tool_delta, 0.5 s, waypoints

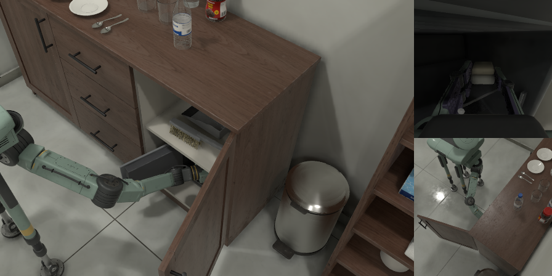R 131 1463 1139, 96 1 29, 29 0 -96, 41. Camera 1749, 2 75 66, 100 -2 0

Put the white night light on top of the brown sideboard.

R526527396530468495491
